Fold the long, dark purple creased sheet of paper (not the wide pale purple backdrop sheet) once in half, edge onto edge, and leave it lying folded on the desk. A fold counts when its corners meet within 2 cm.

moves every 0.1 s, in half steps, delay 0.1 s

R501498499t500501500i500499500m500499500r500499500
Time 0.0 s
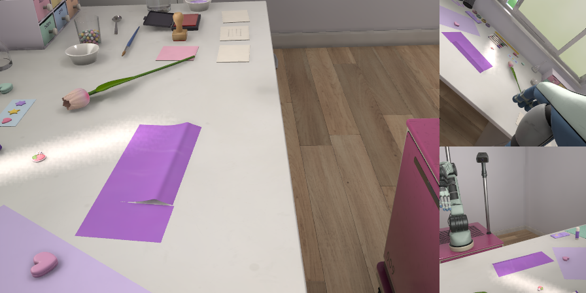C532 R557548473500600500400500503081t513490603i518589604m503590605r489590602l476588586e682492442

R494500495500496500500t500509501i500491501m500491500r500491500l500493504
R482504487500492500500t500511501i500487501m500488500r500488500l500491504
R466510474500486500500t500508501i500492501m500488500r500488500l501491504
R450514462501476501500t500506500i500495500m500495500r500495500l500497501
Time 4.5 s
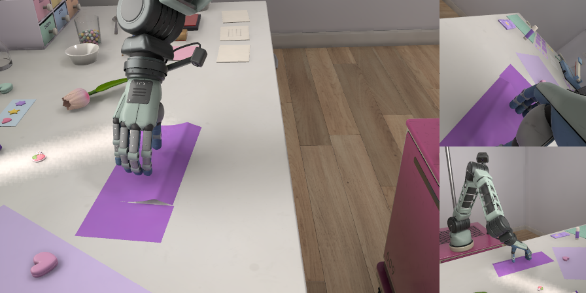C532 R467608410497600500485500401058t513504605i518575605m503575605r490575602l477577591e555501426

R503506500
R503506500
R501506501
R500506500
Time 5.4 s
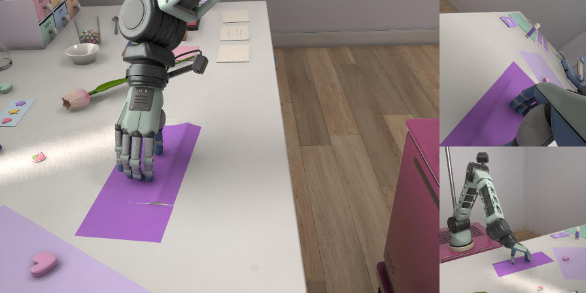C532 R467611410497600500485500401058t513504605i518574605m503575605r490575602l477577591e553502426

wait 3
R501502499
R501506499
hold
R503506500
hold
Rt500501499
hold
R503506500500494500500
R501506499500490500500t500501500
R503504497500482500500
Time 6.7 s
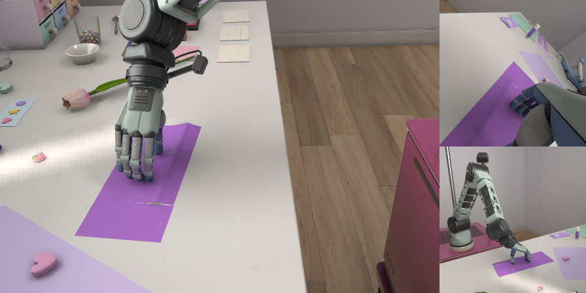C532 R467611410496600500488499401059t513504604i517575605m503575605r490575602l477577591e553503426

R503504497503474500500
R503506497503468500500t499501501
R506506497500464500500m501500500
R508506497500464500500i501500500
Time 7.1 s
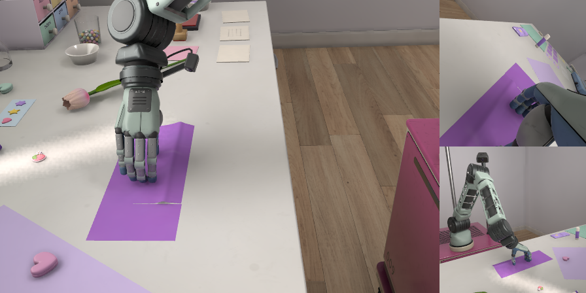C532 R467611409496600499508500400058t513504604i517575605m503574605r490575602l477577591e549505427

R508506497501462499500
R508506497501462499500
R510506495500462500500t498501500
R511506497500464500500m499500501
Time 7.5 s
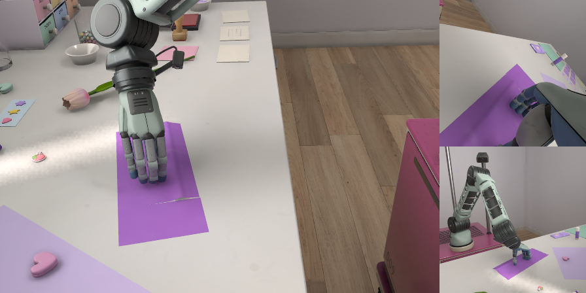C532 R469611409497600499535500406058t514504605i517574605m504574605r490575602l477577591e546508427

R511504497500464500500t498501500
R514506497500462500500
R515506498500462500500
R517506496501464499500
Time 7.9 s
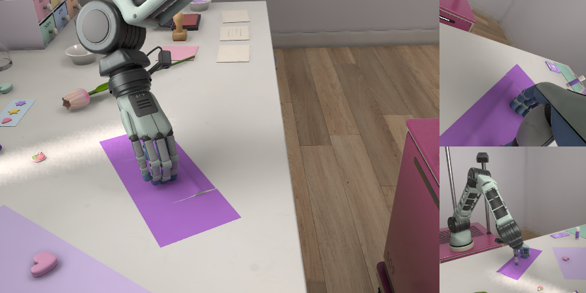C532 R471611408497600497559500419058t512503605i517574605m503574605r490575602l477577591e544510427

R518504495503464500500i501501501
R521506495501464501500m501502501
R525506496500464500500m501502500
R527506498501462499500t501500500
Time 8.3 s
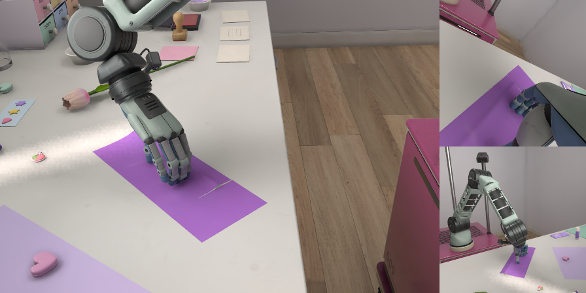C532 R475611407498600496578500437058t512504605i517575606m503574606r490575602l477577591e543511426

R528506496503462500500
R532506494501464501500t501505500m500498500r500496500l500496501
R537506496501464501500t501514500i500496500m500495500
R544506497501462501500t501522498i500491500m500492499r500496500
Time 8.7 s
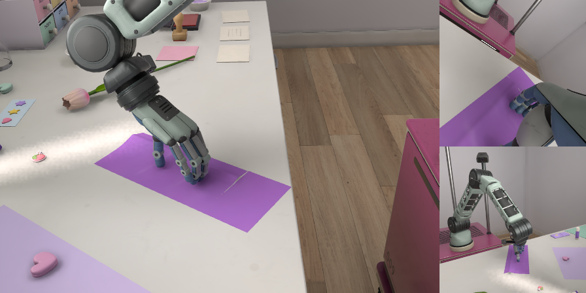C532 R481611406499600496592499461057t512505605i517574606m504574605r490573602l477575592e545510424

R549506497501464501500t501519498i500492500r500497500l500497500
R559506495501466501500t501512498i501494499m500494499r500493500l500494500
R565506497501468501500t500505499i501497499m500492500r500489500l500489500
R571504497500474500500t500501500m500492500r500489500l500490500
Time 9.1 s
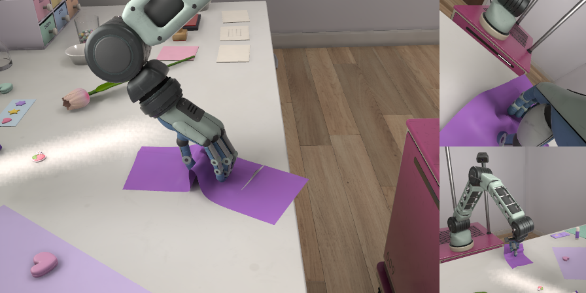C532 R492611405500600497599500486028t513523603i517561605m504566604r490567602l477569592e551505423

R572504499500484500500t500498501i500502501l500493500
R572504499500492500500r500496500l500496500
R571504497500496500500r500497500l500497500
R562504498t500501500m500499501
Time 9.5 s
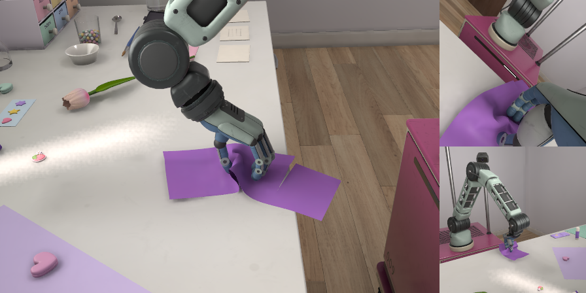C532 R507611405500600496600500497027t513520604i517560605m504560604r490558602l477560592e560498424

R550504499t500501500r500498500l500498500
R538504500
R525506499m500499500r500499500
R514506499l500499500
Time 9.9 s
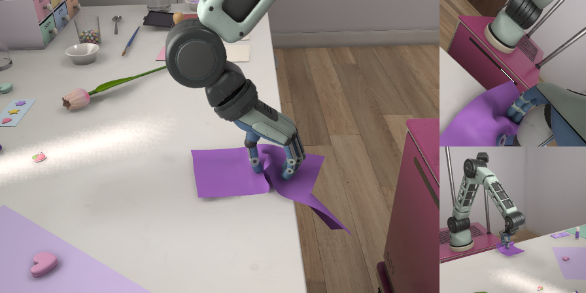C532 R516611404500600496600500497028t513519604i517559605m504559605r490556602l476557592e565495425

hold
hold
hold
hold
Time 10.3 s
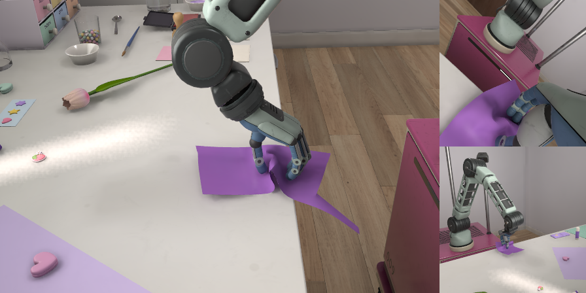C532 R516611404500600496600500497029t513517604i517559605m504558605r490555602l476557592e565494425

hold
hold
hold
hold
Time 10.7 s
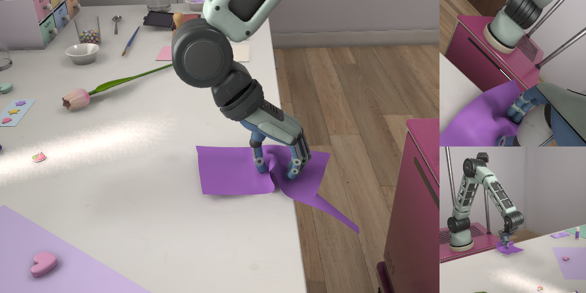C532 R516611404500600496600500497029t513517604i517559605m504558605r490555602l476557592e565494425

hold
hold
R500504500t500502500
R494504500t500499501i500505501m500503501r500504500l500504500
R490506499t500491501i500511501m500511501r500512501l500513501
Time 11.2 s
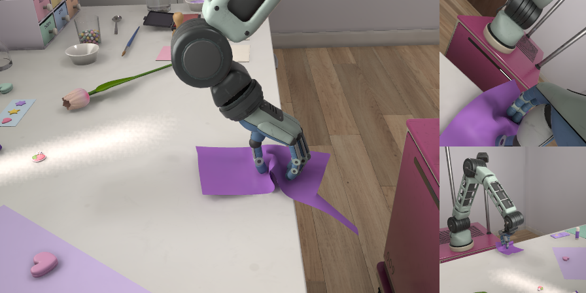C532 R516611404500600496600500497029t513519604i517561605m504560605r490556602l476557592e565495425

R486506501t500483500i501515500m500517500r500521500l500519499
R480506501t500482500i500514500m500516500l500517498
R479506499t500483499i500512499m500514499r500512499l501510497
R479506499t500486499i500504500m500510500e481510509
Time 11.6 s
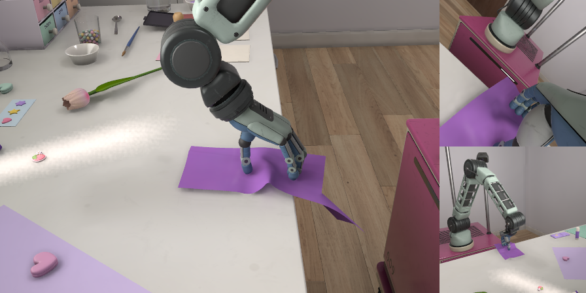C532 R512611404500600496600500497059t512505605i517577605m504576605r490576602l476578591e562496425

R480504501m500507500e479510514
R483504501t501490498i500499500e482510508
R486504501i500498500l499503499
R489504500t501508501i500495501m500497501r500496500l499500500
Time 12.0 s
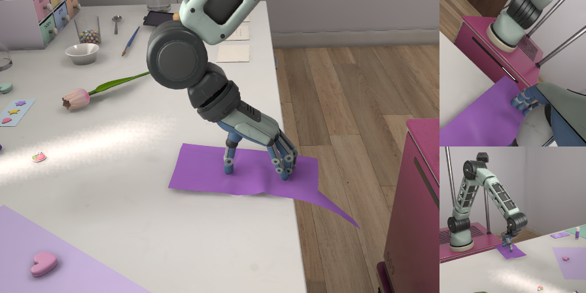C532 R508611404501600496600499497075t513495603i517580605m504584605r490578602l477576591e559498427

R493502499t501524501i500489501m500491500
Rt501537498i500482501m500486500
R500504500t502537495i500481499m500488499
Rt502524495m500491499r500494500l500496500
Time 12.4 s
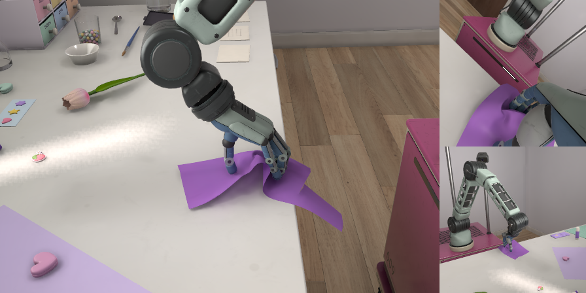C532 R507611404501600496600499497034t513525603i517570606m504572605r490574602l477574592e558498427

Rt501508498i500486498m500490500r500487500l500489500
Rt499498501i500490499m500490500r500485500l500487499
Rt499494502i500493499r500488500l500490498
Rt499494502m500496500r500492500l499494499
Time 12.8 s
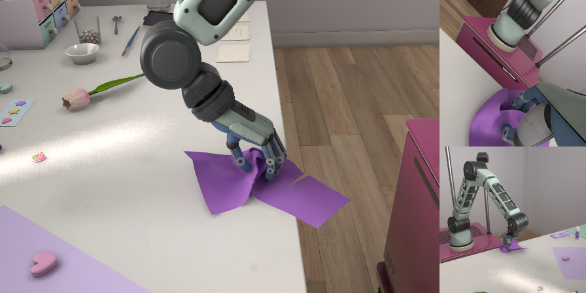C532 R507611404501600497600499497017t514531602i517560605m504561604r490560602l477560592e558499427

Rt499495502i500496500m500498501r500495500l500496500
Rt499495502i500498501l500497500
Rt500495501r500498500
Rt500497501i500498500m500499500r500498500l500498500
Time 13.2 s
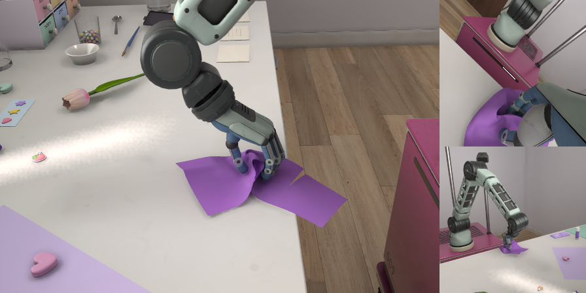C532 R507611404501600497600499497021t513526604i517559605m504559605r490555602l477556592e558499427

hold
Rt500499501
Rt500498500
Rr500499500
hold
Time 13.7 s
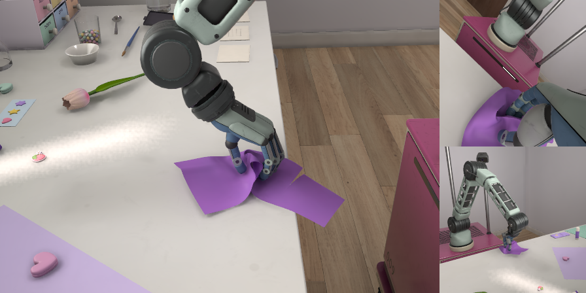C532 R507611404500600497600500497022t513524604i517558605m504559605r490553602l477555592e558498427

Rt499495501i500502501m500502501r500503501l499502501
R500506500500498500500t499484502i500513502m499513502r499516503l499512501
R497506500500498497500t500472501i500525501m500525501r500532501l498527497
R496506499500500497500t500469499i500529499m500524501r500532499l500526495e486508506
R494508500t501470496i501526496m500524497l501517495e483508512
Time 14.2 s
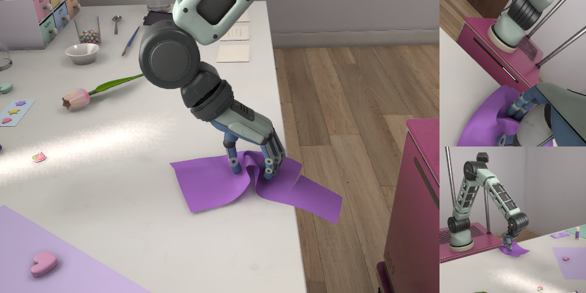C532 R506610404502600497600498498051t512511606i517574607m503575607r489574605l475573592e557499427

R493508502t501476494i500511498m500513498r500510498l502509495e483510512
R493506499t501484494m500510498l501506497e485508508
R493504499t501489495m500507499l500504498
R493504502i500499500l500501500
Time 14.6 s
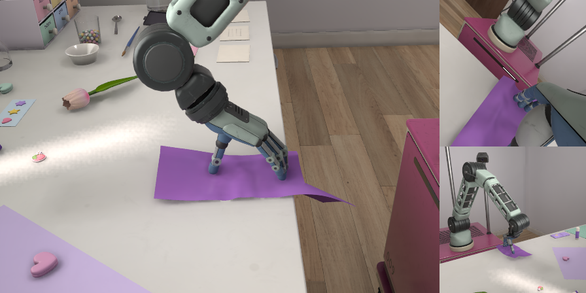C532 R504611404502600496600498498081t513482600i517589604m504591604r489590603l477587586e555500429

R493502502t500505502l499500500
R493502499t500509504m500500501l500501500
R493502499t500509504i501500500m500498501
R494502500t500507503m500497501
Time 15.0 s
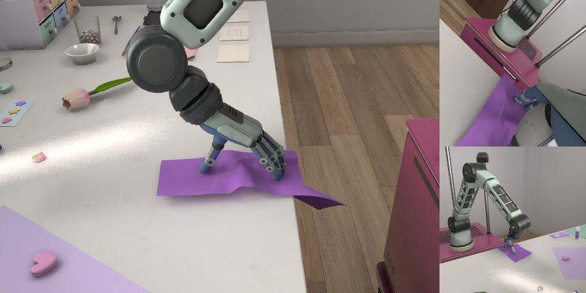C532 R502612404503600496600497498081t513484601i517589604m503594604r489590603l476588586e553501429

R497502500t499507503m500496501
R499502499t500507502
Rt500506502m500496501
Rt500506502
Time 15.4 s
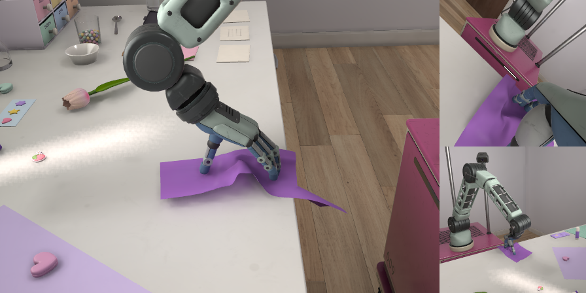C532 R501611405502600496600498498081t513488603i518588605m503592605r489590603l476588585e553502429

R503504500i500502499m500496501
Rm500496501
Ri500503499m500495501
Rt500506502
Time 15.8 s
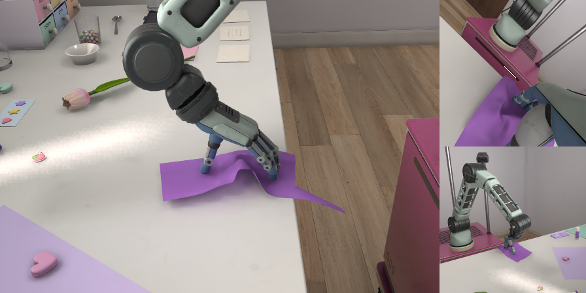C532 R501611405502600496600498498081t513489603i518587605m503591605r489590603l476588585e553501429

Ri500504498
Ri500501500m501495501
hold
hold
hold
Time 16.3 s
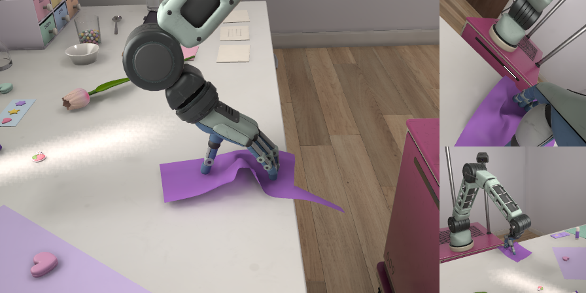C532 R501611405502600496600498498081t513489603i518590604m503590605r489590603l476588585e553501429

hold
R500506500500502500500
R497506500501506501500
R496506499501510501500m500495501
R493506499500514500500
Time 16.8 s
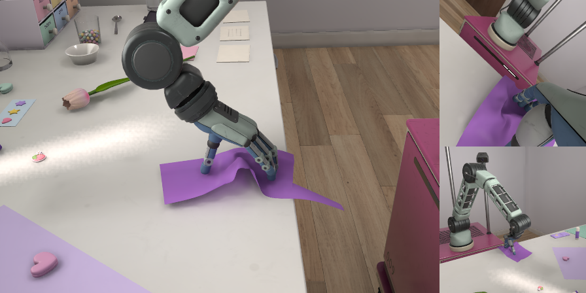C532 R501611404501600497600499493081t511492604i518590604m504590605r489590603l476588585e553501429

R492506500500518500500
R490506502500518500500t503500500
R492506500500516500500t504499500
R494508500500514500500t504498499m499496501
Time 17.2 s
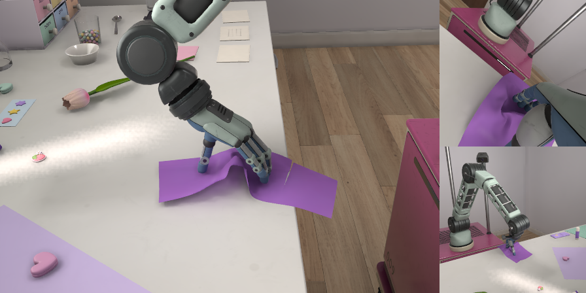C532 R499611404501600496598499481081t511494604i518590604m504589605r489590603l476588585e552502431

R496506502500510500500t504497499
R497506500500506500500m499497501
R499498499t503498499
R500490500t502498500m499496502
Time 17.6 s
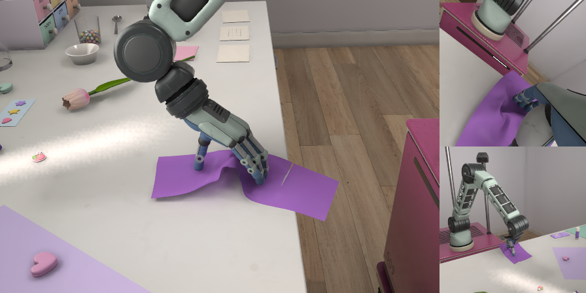C532 R498611404501600496597498477081t514491603i518590604m503588605r489590603l476588585e552502431

R504482501501498501500
R509478502501492501500t498499500m500502499
R514482505500484500500m500503499
R519486506500478500500
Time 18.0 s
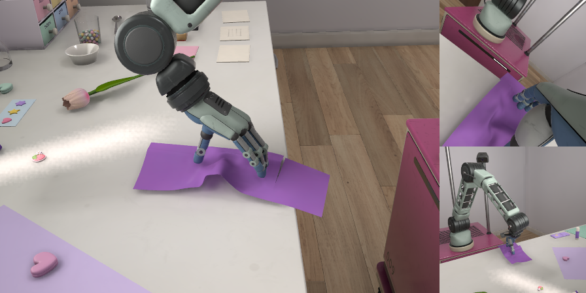C532 R499608405501600496598498483081t514489603i518590604m503588606r489590603l476588585e554500432

R519492506500478500500
R516496504500482500500
R511498502500488500500
R509498502500492500500
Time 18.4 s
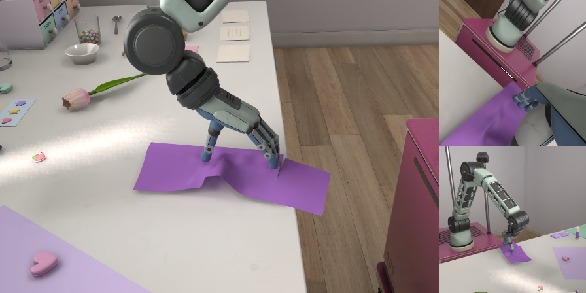C532 R502607406501600496600499496081t513489603i518590604m503589606r489590603l476588585e556499431

hold
hold
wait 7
R497498500500504500500
R493498502500508500500e497502494
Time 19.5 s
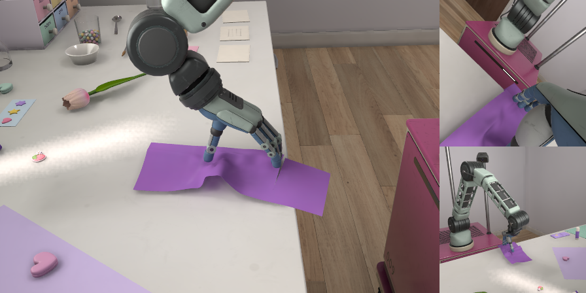C532 R502607406502600496600498497081t513489603i518590604m503589606r489590603l476588585e556499431

R492500503500512500500
R490504505501512501500
R490506505501510501500
R493506502500508500500
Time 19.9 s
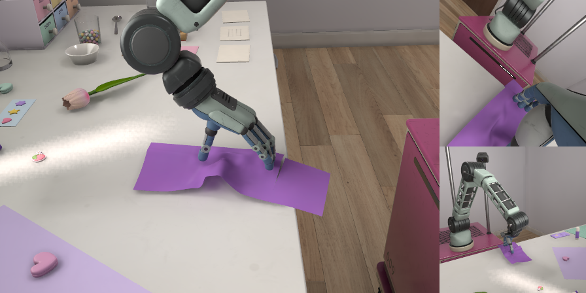C532 R500608407501600497599499488081t513489603i518590604m503589606r489590603l476588585e555500431

R497508500
R500510500
R503510500
R501508501
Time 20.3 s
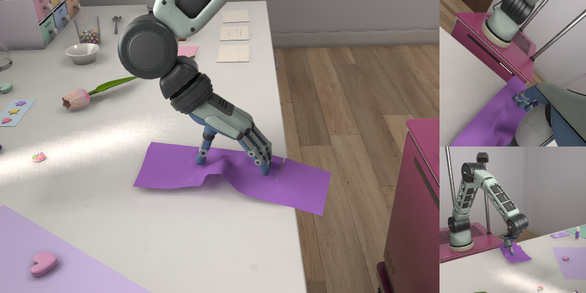C532 R499610407501600497599499486081t513489603i518590604m503589606r489590603l476588585e553501431

R500506500
R501506499
R504504501i500499500
R507504501500496500500t500501500
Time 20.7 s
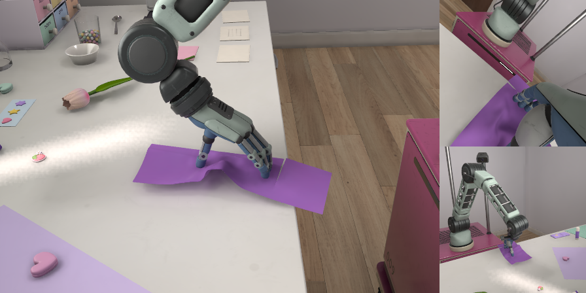C532 R499611407501600496599498486081t513489603i518589604m503589605r489590603l476588585e553502431

R511504502501492501500m501501500
R517504505500490503500
R523504505500488503500t500502501
R521504503501490501500
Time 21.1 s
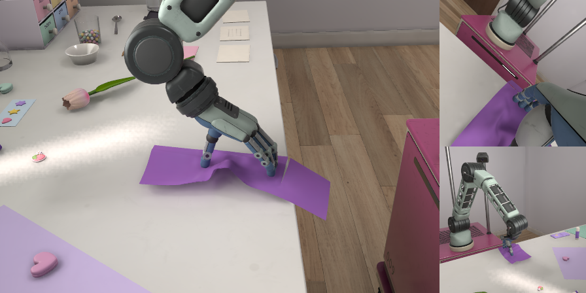C532 R502611408501600496600498493081t513488603i518589604m503590605r489590603l476588585e554500431

R520504502500492500500
R518504501500494500500t500503501
R514502502m501501501
R510502501t500504501
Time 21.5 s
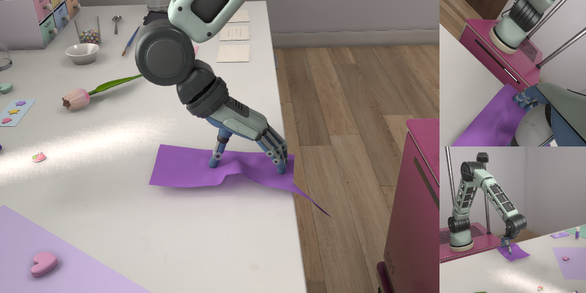C532 R505611408502600496600498497081t512488603i518589604m503590605r489590603l476588585e556499431

Rt501504501
hold
Rm501499500
Rt501503501
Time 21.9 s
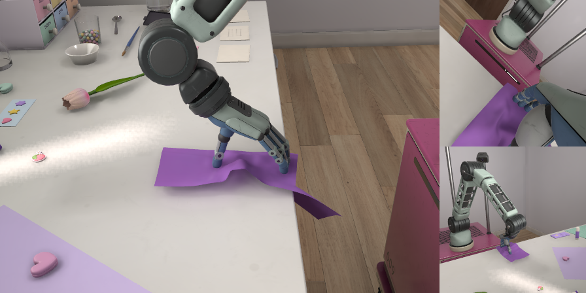C532 R506611408502600496600498497081t512489603i518589604m504591605r489590603l476588585e556499431

Rm500499500
hold
Rt501504501
Rm500499501
Rt501505501
hold
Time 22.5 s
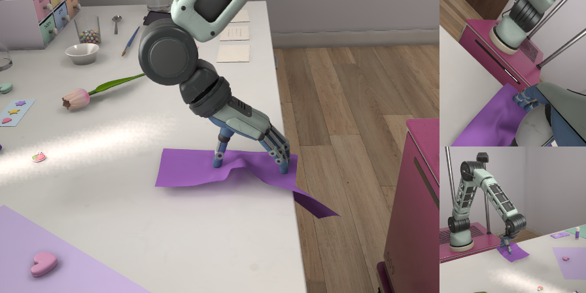C532 R506611408502600496600498497081t513490603i518589604m504590605r489590603l476588585e556499431

R507504498m500498501
R513504498501502501500
R520506499t501502500
R525506499m499500500
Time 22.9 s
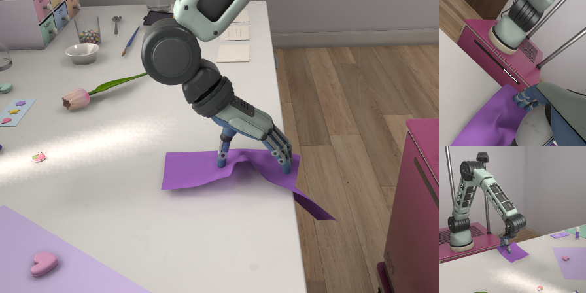C532 R508611408502600497600498496081t513493603i518589604m504588605r489590603l476588585e557498431

R534506499
R541506500t500501500
R541506500499500501500m500501500
R541506500499500501500
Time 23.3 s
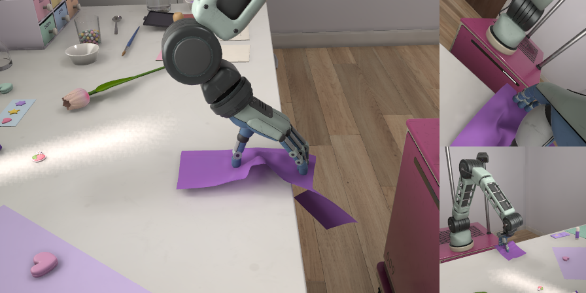C532 R515612408500600497600500496081t513490603i518589604m503589606r489590603l476588585e562495432

R535506500500500503500
R530508500500500508500t500504501e525486493
R523512499501500517500
R518514498501500523500
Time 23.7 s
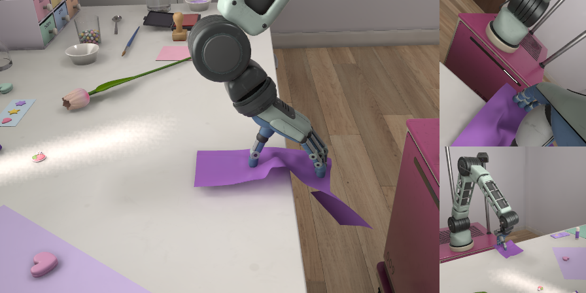C532 R521613408491600497599509496081t513490602i518589604m503589606r489590603l476588585e569491432

R513516498501498525500
R508518500501498528500
R504518498500500530500
R503518500500500530500
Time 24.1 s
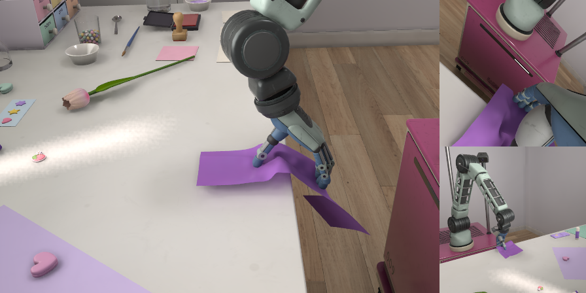C532 R521616408469595498595531496081t513489602i518589604m503589606r489590603l476588585e577487432

R503518500501500528500
R501518499501500525500
R499514499499500521500
R499512499501500517500t499505501
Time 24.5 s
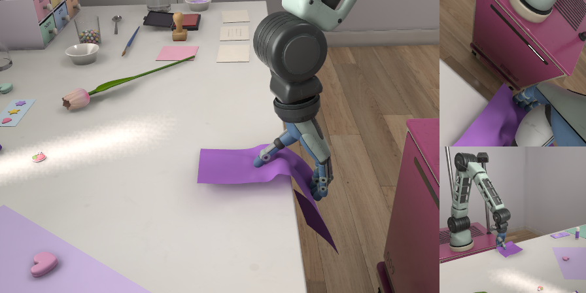C532 R520618408450586499586550496081t513489602i518589604m503589606r489590603l476588585e583484433

R500510500500498508500
hold
hold
hold
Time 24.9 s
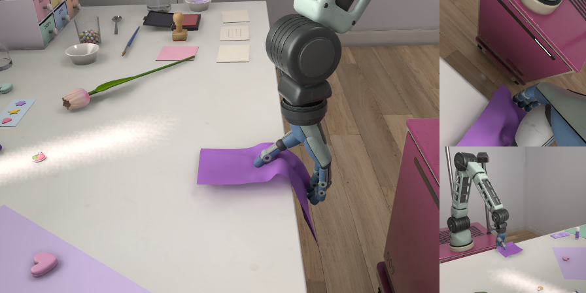C532 R520619408445584498584555497081t513489602i518589604m503589606r489590603l476588585e584484432

hold
hold
hold
Rt498505501
hold
hold
hold
hold
hold
hold
hold
Rt498505501
hold
hold
hold
Rt497505501
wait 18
Rt498505501
hold
hold
hold
hold
hold
hold
hold
hold
hold
hold
hold
hold
R500504500501500499500t499509503i500496501m500498499r500498500l500498501
Rt500508503i500484502m500489500r500489500l500492505
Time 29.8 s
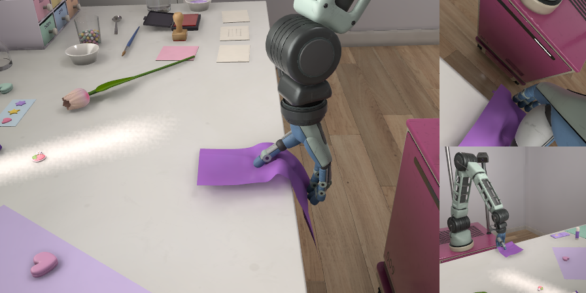C532 R520619408445584499584555497081t512489602i518589604m503589606r489590603l476588585e584484432

R499502499500500500500i500484501r500489499l500491505
R496502499500500503500t501507502i500487500m500488500r500490499
R494502500500498506500t501502501i500490500m500488500r500489500l501493503
R496502499500498508500i500488500m500488500r500488500l501489502
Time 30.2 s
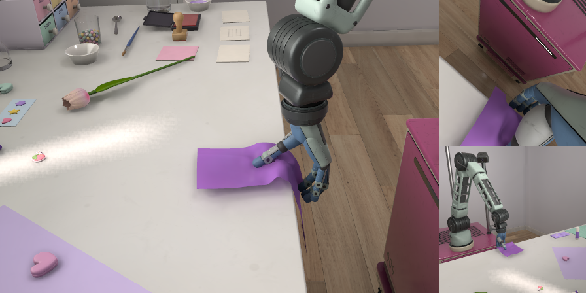C532 R520619408443582499582557497073t512489603i518572605m503577605r489578602l476580590e585484432

R494502500500500511500i500488500m500488500r500488500l500489501
R494502500501500514500i500488500m500488500r500488500l500488500
R494500500502500515500i500488500m500488500r500488500l500490500
R494498500501500517500i500489500m500487500r500488500l500488500
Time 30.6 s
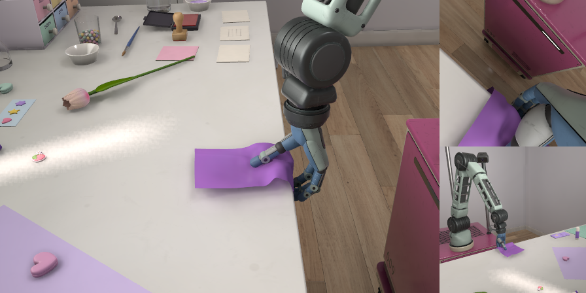C532 R518619408435576499576565497058t512489603i518559606m503562606r489563602l477565592e587483431

R494498500501500517500i500493500m500489500r500488500l500488500
R494496500501500517500i500495500m500494500r500495500l500492500
R493494499499500516500t500507502i499496499m500499499r500492500l500494500
R493492499499500513500t500512503i499493498m500500499r500493500l501497499
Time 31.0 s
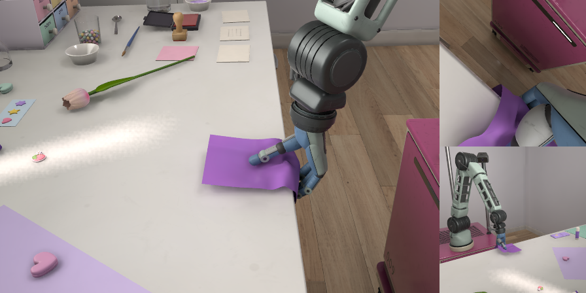C532 R516619408426568500568574498049t513490603i518553607m503550606r489551602l476558592e589483429

R493492499499500510500t500516503i499490497m500498499l501496499
R493490499499500507500t500514502i500490497m500498499
R493490499499502504500r501495498l501498500
R493490499500502503500
